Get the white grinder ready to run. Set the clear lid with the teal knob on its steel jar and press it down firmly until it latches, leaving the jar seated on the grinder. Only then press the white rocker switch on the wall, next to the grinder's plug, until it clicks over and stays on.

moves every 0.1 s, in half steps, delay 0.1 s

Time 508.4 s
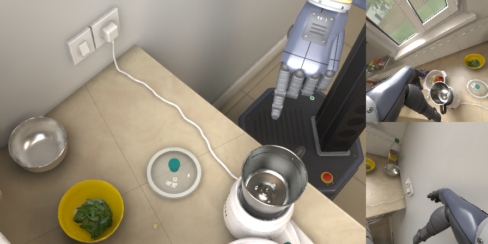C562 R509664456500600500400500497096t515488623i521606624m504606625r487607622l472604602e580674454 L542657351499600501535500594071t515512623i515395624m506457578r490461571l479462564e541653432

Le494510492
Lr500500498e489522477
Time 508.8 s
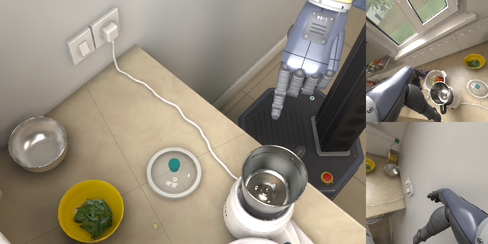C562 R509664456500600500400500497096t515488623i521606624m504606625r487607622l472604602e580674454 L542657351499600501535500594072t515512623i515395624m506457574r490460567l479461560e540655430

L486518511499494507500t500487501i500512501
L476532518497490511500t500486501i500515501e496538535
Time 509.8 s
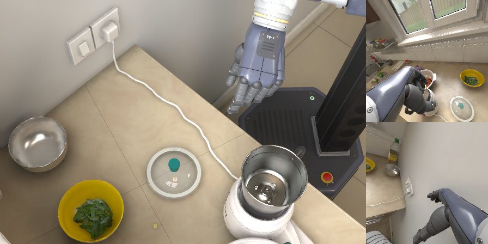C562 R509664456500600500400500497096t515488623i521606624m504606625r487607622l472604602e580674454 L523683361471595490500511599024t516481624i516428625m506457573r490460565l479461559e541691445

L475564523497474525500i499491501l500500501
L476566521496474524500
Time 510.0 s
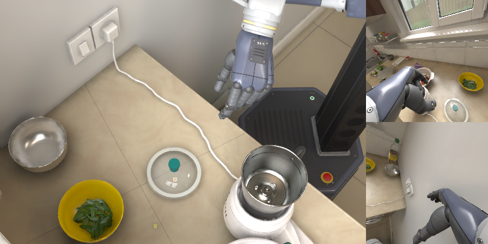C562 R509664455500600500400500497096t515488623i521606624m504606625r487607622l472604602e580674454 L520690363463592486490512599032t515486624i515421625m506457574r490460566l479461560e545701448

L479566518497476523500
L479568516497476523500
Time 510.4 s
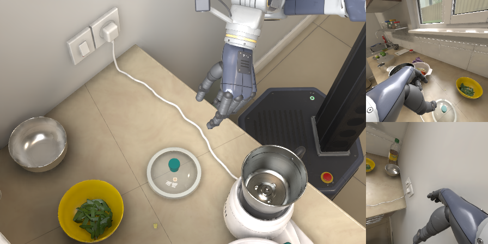C562 R509664456500600500400500497096t515488623i521606624m504606625r487607622l472604602e580674454 L515703366453585477473511596034t515487624i515419626m506457574r490460566l478461560e556719452

L486574514497474523500
L485578513497474523500e559550500
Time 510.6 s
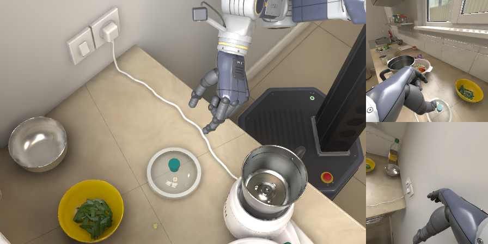C562 R509664456500600500400500497096t515488623i521606624m504606625r487607622l472604602e580674454 L512713367447579469460509591034t515487624i515419626m506457574r490460566l478461560e564728453

L483582511497474523500
L479586510497476523500
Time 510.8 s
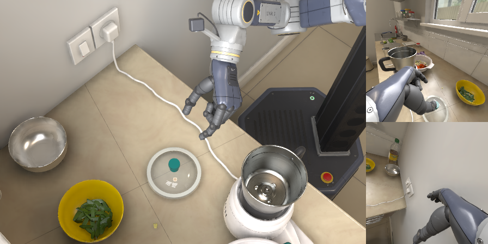C562 R509664456500600500400500497096t515488623i521606624m504606625r487607622l472604602e580674454 L510720368445575464453507588034t515487624i515419626m506457574r490460566l478461560e571733452

L479590507497476523500
L482584501497480517500
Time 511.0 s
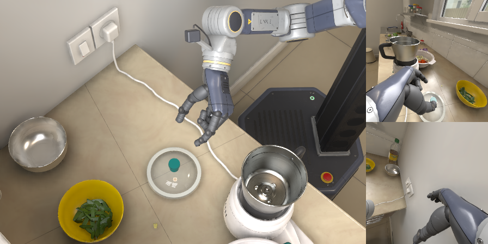C562 R509664456500600500400500497096t515488623i521606624m504606625r487607622l472604602e580674454 L507732369442569457443503582034t515487624i515419626m506457574r490460566l478461560e577738451

L483572494499488510500
L487552490500496506500
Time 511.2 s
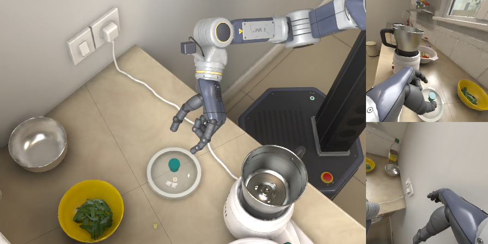C562 R509664456500600500400500497096t515488623i521606624m504606625r487607622l472604602e580674454 L505741368441565452437501578034t515487624i515419626m506457574r490460566l478461560e580741449

L493536490
L497518494
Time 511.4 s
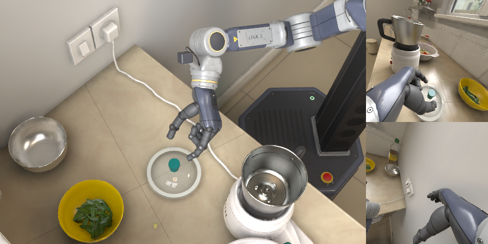C562 R509664456500600500400500497096t515488623i521606624m504606625r487607622l472604602e580674454 L503746367441564451436500577034t515487624i515419626m506457574r490460566l478461560e581742447

L500504500
hold
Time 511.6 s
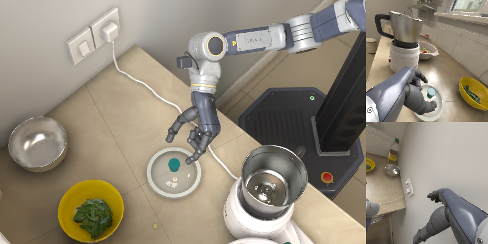C562 R509664456500600500400500497096t515488623i521606624m504606625r487607622l472604602e580674454 L503748366441564451437500577034t515487624i515419626m506457574r490460566l478461560e581743446

hold
L501498501
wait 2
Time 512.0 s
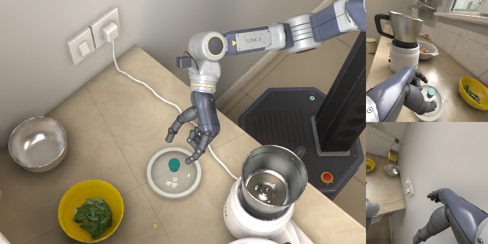C562 R509664456500600500400500497096t515488623i521606624m504606625r487607622l472604602e580674454 L503748366441564452437500577034t515487624i515419626m506457574r490460566l478461560e581743446

L503496503
hold
L503496503
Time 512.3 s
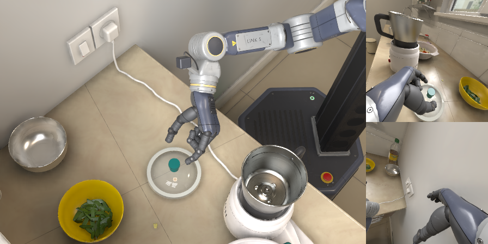C562 R509664456500600500400500497096t515488623i521606624m504606625r487607622l472604602e580674454 L503748366441564452437500577034t515487624i515419626m506457574r490460566l478461560e581743446

hold
hold
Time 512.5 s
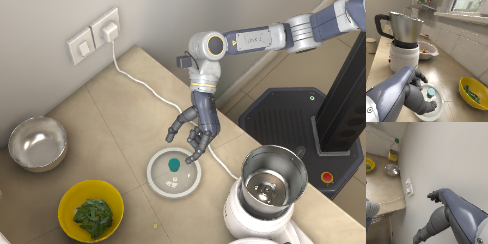C562 R509664456500600500400500497096t515488623i521606624m504606625r487607622l472604602e580674454 L503747366441564452437500577034t515487624i515419626m506457574r490460566l478461560e581743446

L499506493t500494500i500505500
L494516483
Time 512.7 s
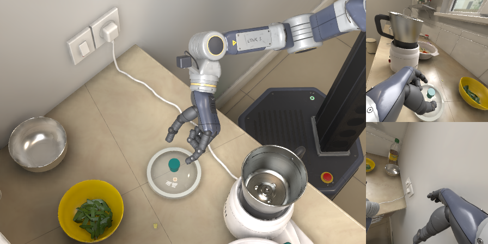C562 R509664456500600500400500497096t515488623i521606624m504606625r487607622l472604602e580674454 L503747366441564452437500577034t515487624i515419626m506457574r490460566l478461560e581743446

L491528480i500506500e490496496
L491536483t500496500i500505500
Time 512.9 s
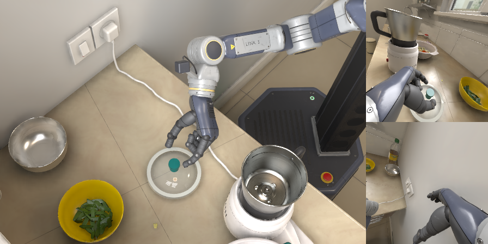C562 R509664456500600500400500497096t515488623i521606624m504606625r487607622l472604602e580674454 L502750364441564451437500577028t515482624i515423626m506457574r490460566l478461560e581743446

L496532490i501505499r500500499
L499524496t500488498i501514497m500500497r500500497l501500498
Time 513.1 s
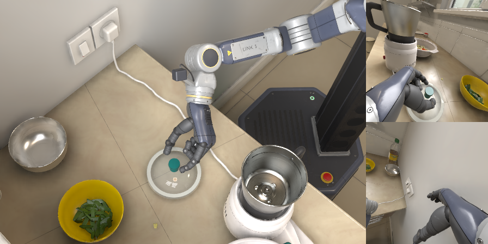C562 R509664456500600500400500497096t515488623i521606624m504606625r487607622l472604602e580674454 L501754362441564451437500577024t515481625i515426626m506457574r490460566l478461560e580742445

L501512501t500496500i500505500m500499500r499500500l501500500
Lt500497500i500502501m500500501r500500501
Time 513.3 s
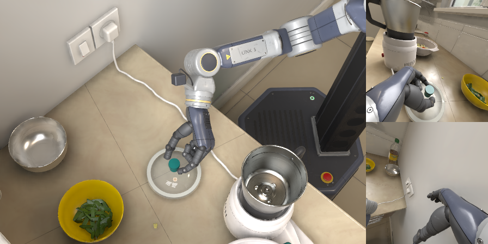C562 R509664456500600500400500497096t515488623i521606624m504606625r487607622l472604602e580674454 L500757361441564451437500577015t515475624i516433624m506457573r490460565l479461559e580743444

L503500503t500499500i500501500r500500501l500500501
L501500501t501483496i502517495m500500498r500499498l500500498
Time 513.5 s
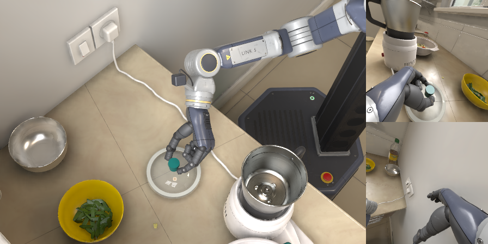C562 R509664456500600500400500497096t515488623i521606624m504606625r487607622l472604602e580674454 L500757362441564451437500577015t515475624i516432625m506457574r490460566l479461559e581743444

Lt500498500i500503500m500499500r499500500l500500501
Lt500498500i500501500r500500501l500500501
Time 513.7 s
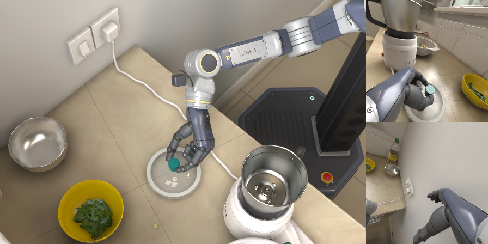C562 R509664456500600500400500497096t515488623i521606624m504606625r487607622l472604602e580674454 L500757361441564452437500577010t515472624i516436624m506457574r490460565l479461559e581743444

Lt501488497i501511497m500500499r500500499l500500499
L503498503t502477492i503522491m500500497r500500497
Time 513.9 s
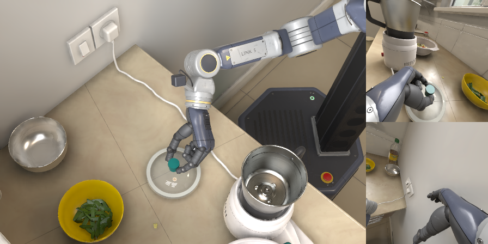C562 R509664456500600500400500497096t515488623i521606624m504606625r487607622l472604602e580674454 L500757361441564452437500577011t515472624i516436625m506456574r490460566l479461560e581743444

Lt503475490i504525489l501500497
Lt503474490i505526489m500500497r500500497l501499497
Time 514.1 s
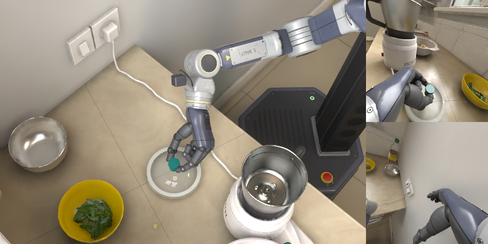C562 R509664456500600500400500497096t515488623i521606624m504606625r487607622l472604602e580674454 L500757361441564452437500577007t515469623i515437624m506456572r490460564l478461558e581743444

Lt503474490i505526489m500500497r500500497
L503498503t503473489i505527488m500500497l501499498
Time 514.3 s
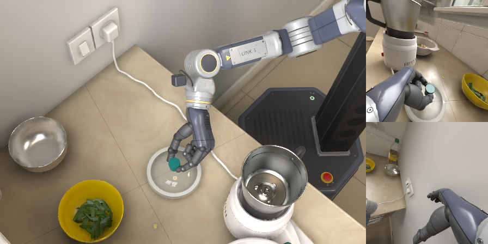C562 R509664456500600500400500497096t515488623i521606624m504606625r487607622l472604602e580674454 L500757361441564452437500577006t515468623i516439624m506456570r490460562l479460556e581743444

Lt503471489i505527488m500500497r500500497l500500498
Lt503470487i505528487m500500497l500500498
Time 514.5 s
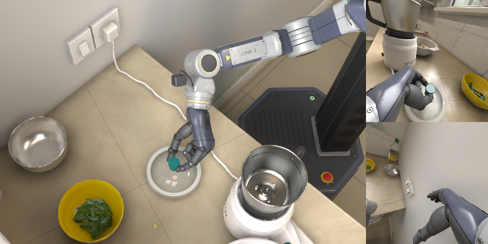C562 R509664456500600500400500497096t515488623i521606624m504606625r487607622l472604602e580674454 L500757362441564452437500577005t515468623i516439624m506456568r490460561l479460555e581743444

Lt504470487m500500497r500499497l500500498
Li505529486m500500497l500499498
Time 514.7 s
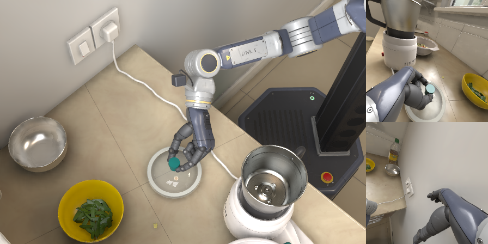C562 R509664456500600500400500497096t515488623i521606624m504606625r487607622l472604602e580674454 L500757362441564452437500577005t514467623i517439624m506456566r490460559l479460553e581743444

L503488503
L503472503m500499498r500499499l500499499
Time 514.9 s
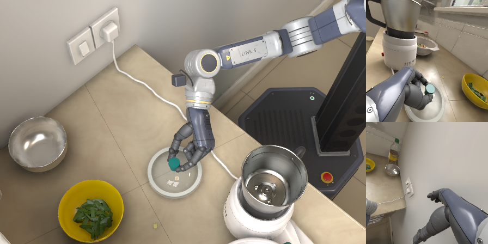C562 R509664456500600500400500497096t515488623i521606624m504606625r487607622l472604602e580674454 L501757362441564452437500577005t514467623i516439624m506456564r490459557l478459552e581743444

L503450503
L507428499500504500500
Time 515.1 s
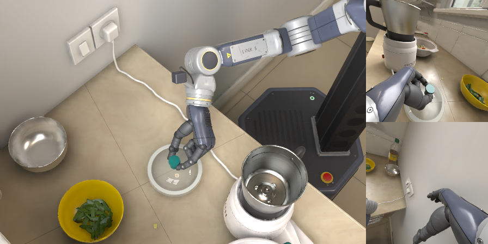C562 R509664456500600500400500497096t515488623i521606624m504606625r487607622l472604602e580674454 L500755362441564452437500577005t514467623i516439624m506456563r490459557l478459552e580743444

L513410496500508500500r500499499
L518400493500514500500t506468485i506532484e475480514
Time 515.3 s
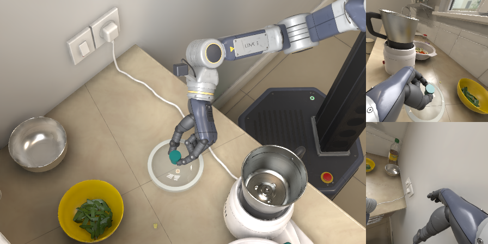C562 R509664456500600500400500497096t515488623i521606624m504606625r487607622l472604602e580674454 L501745361440564453438500579005t514467623i516439624m506455563r490458557l478459551e578741445

L521396490499518501500t506467484i507533483
L523394489499520501500
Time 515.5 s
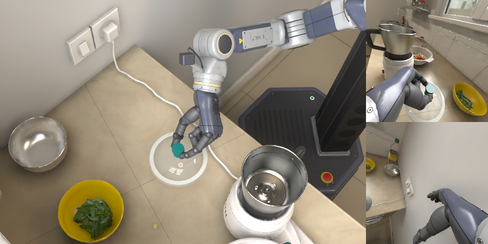C562 R509664456500600500400500497096t515488623i521606624m504606625r487607622l472604602e580674454 L502737361438565456442500581005t514467623i516439624m506455562r490458556l478459551e576739447

L527394487500522500500
L528396486499522499500
